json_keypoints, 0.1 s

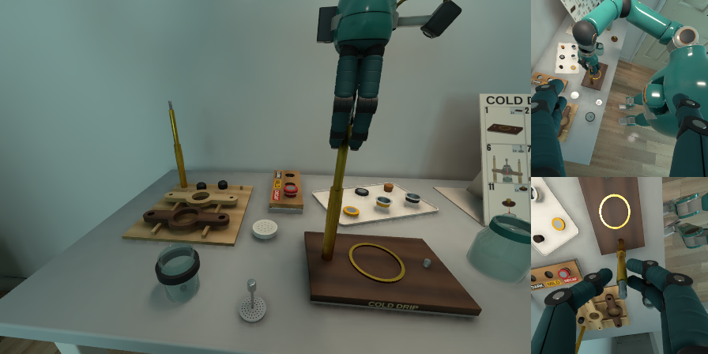R 457 -157 991, 1 0 -100, -92 40 0, 16, tips 0 -17 146, 12 16 147, -12 16 147. L 380 85 1381, -16 -67 -72, -98 5 17, 126, tips 0 75 145, 12 -74 147, -12 -74 147. Base. Head -9 24. Camera 199 -14 1053, 90 -14 -41, -15 -99 0
{"right": {"points": [456.0, -156.8, 1111.0, 473.3, -163.7, 991.1, 440.0, -149.3, 991.0], "thumb": [0.0, -17.2, 145.6], "index": [11.5, 16.1, 147.0], "middle": [-11.5, 16.2, 146.7]}, "left": {"points": [399.2, 166.3, 1467.3, 308.2, 89.3, 1393.1, 452.0, 81.4, 1368.6], "thumb": [0.0, 75.1, 145.4], "index": [11.5, -74.1, 146.5], "middle": [-11.5, -74.1, 146.5]}, "base": [0.0, 0.0, 0.000], "head": [-0.150, 0.419]}

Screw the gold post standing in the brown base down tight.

{"right": {"points": [456.5, -155.0, 1111.0, 472.0, -153.6, 991.1, 441.8, -155.4, 991.0], "thumb": [0.0, -13.2, 145.6], "index": [11.5, 11.1, 147.0], "middle": [-11.5, 12.2, 146.7]}, "left": {"points": [398.8, 166.2, 1467.9, 307.8, 89.2, 1393.6, 451.6, 81.2, 1369.2]}, "base": [-0.2, 0.1, 0.000]}
